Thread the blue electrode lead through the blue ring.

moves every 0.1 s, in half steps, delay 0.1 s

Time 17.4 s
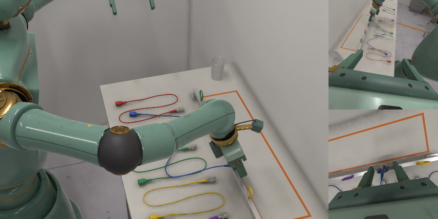C542 R544737451529595507523500403054e473666404 L471682564521558421403499474110e400688627

R510498503495500516500
R504498500497500508500
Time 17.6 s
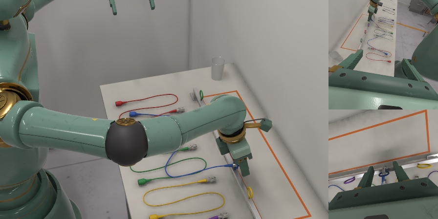C542 R545736451523597505523500403054e475666409 L471682564521558421403499474110e400688627

hold
R500500500
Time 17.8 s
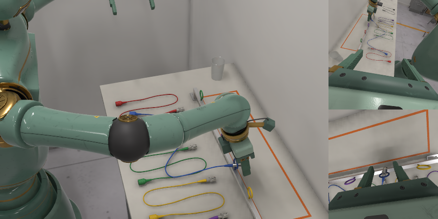C542 R545736451522597505522500403054e476666409 L471682564521558421403499474110e400688627

hold
hold
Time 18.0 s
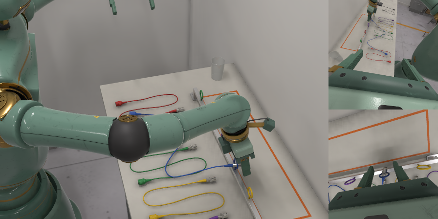C542 R546737451522597505522500403054e476666410 L471682564521558421403499474110e400688627

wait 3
R498498498
hold
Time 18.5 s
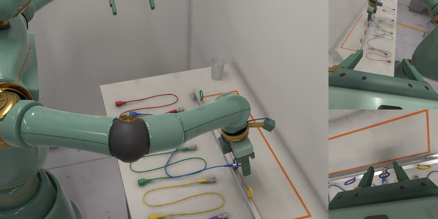C542 R546736451522597505522500403054e476666409 L471682564521558421403499474110e400688627

hold
R498498500
